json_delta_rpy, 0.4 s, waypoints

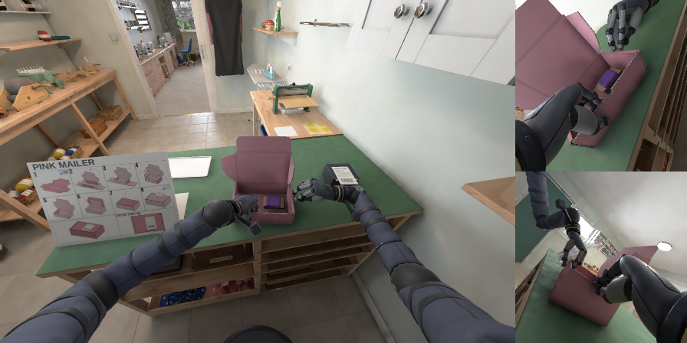R 556 -181 77, 13 81 -57, 6 57 82, 0, tips 13 42 124, 22 49 125, 4 56 127, -13 47 122, -28 49 109. L 501 1 50, 13 -8 -99, -84 53 -15, 6, tips 17 -37 124, 22 -61 126, 4 -55 125, -11 -47 118, -27 -54 108. Base. Head -3 42. Camera 132 -5 605, 74 -4 -67, -5 -100 0

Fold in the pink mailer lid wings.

{"right": {"position": {"x": -2.9, "y": 3.9, "z": -9.6}, "rotation": {"roll": -0.7, "pitch": 0.8, "yaw": 0.4}, "thumb": {"thumb_x": 1.6, "thumb_y": 3.4, "thumb_z": -0.7}, "index": {"index_x": -0.5, "index_y": -4.6, "index_z": -1.5}, "middle": {"middle_x": 0.1, "middle_y": -7.4, "middle_z": -2.9}, "ring": {"ring_x": 0.0, "ring_y": -0.1, "ring_z": 0.0}, "little": {"little_x": 0.0, "little_y": 0.9, "little_z": 0.0}}, "left": {"position": {"x": 0.7, "y": 0.2, "z": -0.1}, "grip": 0.18, "thumb": {"thumb_x": -1.2, "thumb_y": 7.0, "thumb_z": 1.0}, "index": {"index_x": -1.1, "index_y": -2.7, "index_z": 0.1}, "middle": {"middle_x": 0.0, "middle_y": -9.2, "middle_z": -0.1}, "ring": {"ring_x": -1.2, "ring_y": -16.3, "ring_z": 2.9}, "little": {"little_x": -0.7, "little_y": -12.2, "little_z": 1.0}}, "base": {"forward": -0.1, "left": 0.0, "turn_left": 0.0}}
